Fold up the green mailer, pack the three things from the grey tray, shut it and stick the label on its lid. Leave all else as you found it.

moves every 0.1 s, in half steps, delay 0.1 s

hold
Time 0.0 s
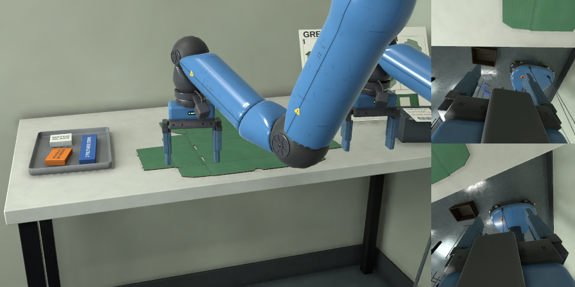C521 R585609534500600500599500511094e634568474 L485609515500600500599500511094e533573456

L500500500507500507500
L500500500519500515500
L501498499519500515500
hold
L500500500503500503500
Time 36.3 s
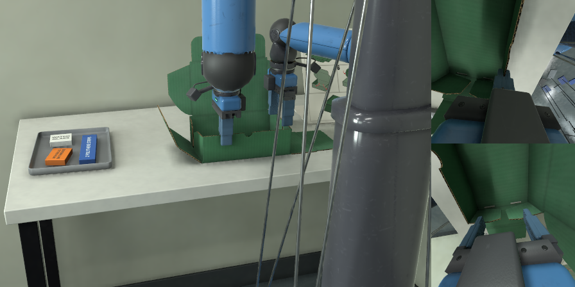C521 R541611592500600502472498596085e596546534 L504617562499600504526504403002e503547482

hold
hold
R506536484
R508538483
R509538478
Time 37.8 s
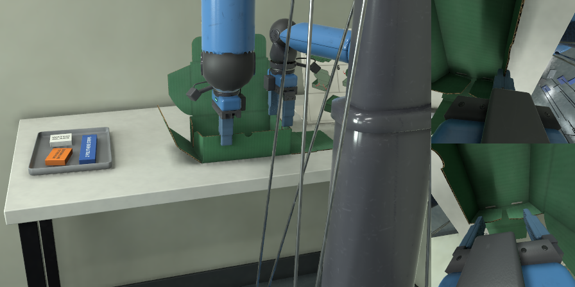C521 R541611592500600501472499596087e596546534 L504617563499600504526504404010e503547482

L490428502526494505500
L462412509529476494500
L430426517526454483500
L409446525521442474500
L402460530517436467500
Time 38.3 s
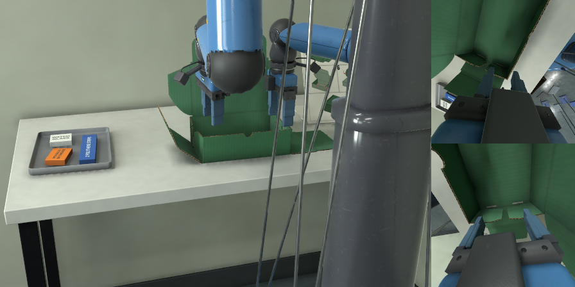C521 R541611591500600500472500596087e596546534 L494599565502597525549521415039e506545472

L399468527510434466500
L402476521505434464500
L407488515497436462500
L413500510487438461500
L415506507483438460500
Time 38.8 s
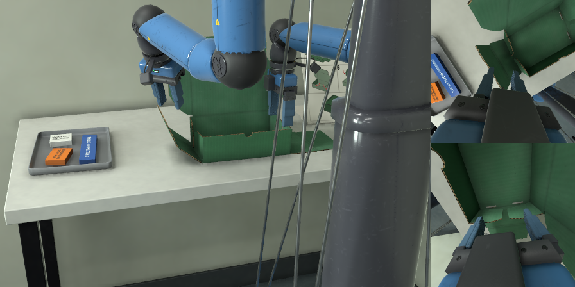C521 R541611591500600500472500596087e596546534 L467593570516592535592499462039e509547485

L421514504480440460500
L439538501474448457500
L462562500468458455500
L493578502467474456500
L522580506470488462500
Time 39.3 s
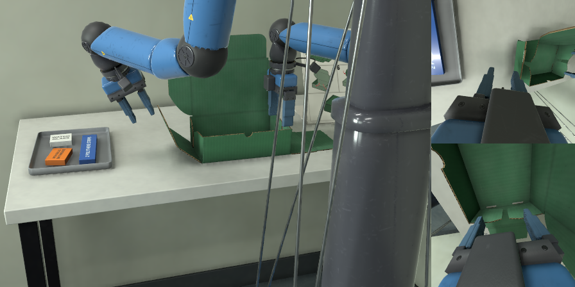C521 R541611591500600500472500596087e596546534 L452603570539589526589457513039e492546502

L549556512480498468500
L564526516492504473500
L566498517499504477500
L563480517503502481500
L565480518504500487500
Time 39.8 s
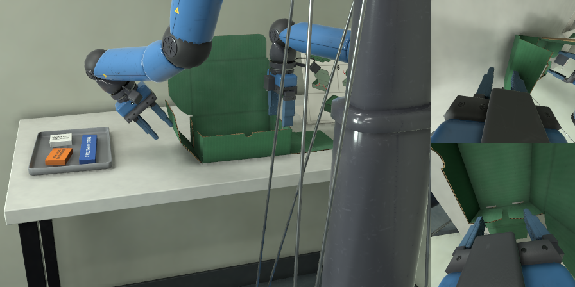C521 R541611591500600501472500596087e596546534 L466611573562577516574436520039e484543511

L567486518
L566496520
L563508520
L550520516501500499500
L536526511
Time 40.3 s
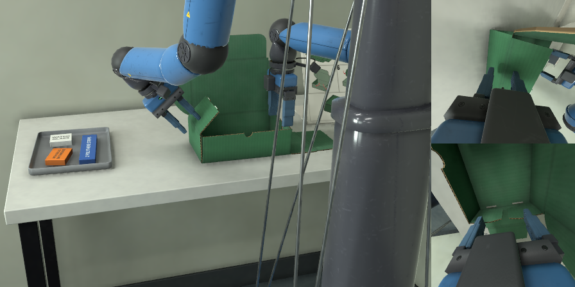C521 R541611591500600501472500596087e596546534 L483609578565574517572433519039e492545507

L522524509499498516500
L510522509497496533500
L505520510498496541500
L502520510498494544500
L499522510506492541500
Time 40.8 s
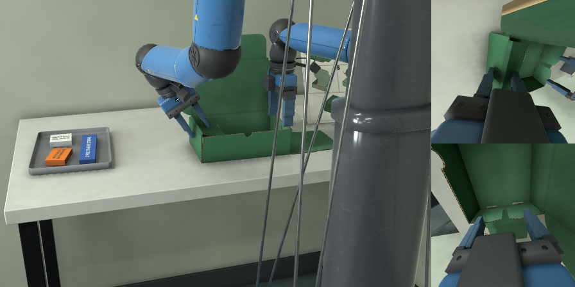C521 R541611591500600500472500596087e596546534 L488614580546587518584451522040e498547502

L496522513516490539500
L495524514520490537500
L495522514521490536500
L494520513527492536500
L493518510531494534500
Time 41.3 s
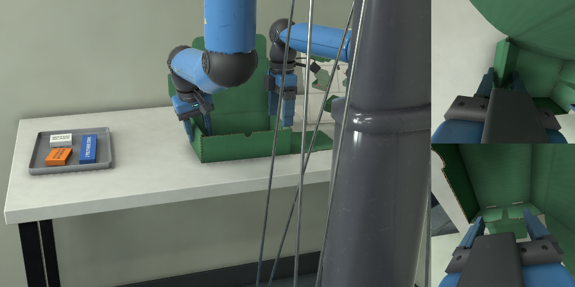C521 R541611591500600500472500596087e596546534 L487619582511593534595480525040e504547490

L493516510530496530500
L495514509527496524500
L495508506516498515500
hold
L497502503501500501500
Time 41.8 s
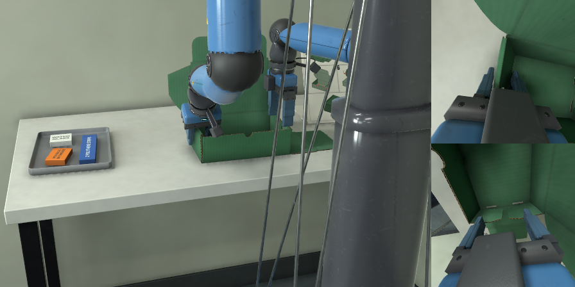C521 R541611591500600500472500596087e596546534 L486622584491584554597495525040e506546479

hold
hold
R507534493501500501482 L487504502498498509475
L479504500496498516500
L480504501495500520500
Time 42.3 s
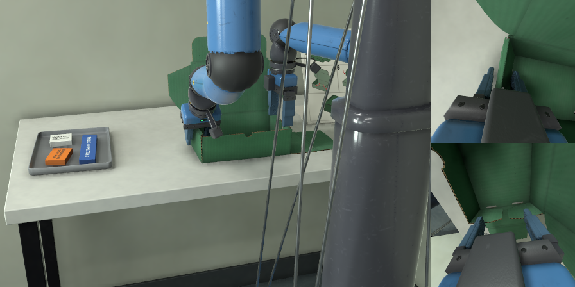C521 R541611591500600500472500596087e596546534 L484622583487584553597499526039e506546479

L484504499494500522500
L487504499495500517500
L492506500495500512500
R504534501
L494506503499500504497
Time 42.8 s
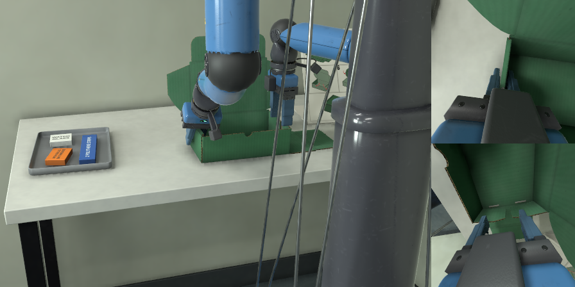C521 R542611590500600499472501596068e596546534 L482623583476583550596512525017e505546479

R504536501 L494512503
L496518502
R504536504 L496524502
L496528502
R503538506506500500500 L496532502
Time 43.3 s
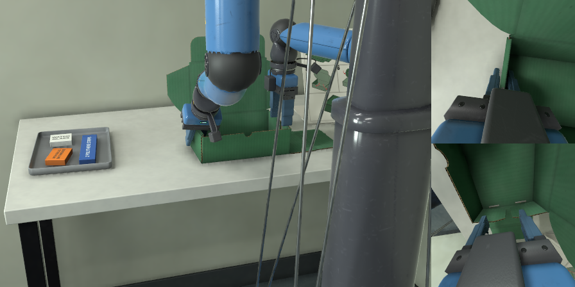C521 R541611590500600499472501596068e596546534 L482623583476582552596512525017e505546480

L494536500
R504536504504500501500 L494540500
L493540502
R504536501 L493538502
hold
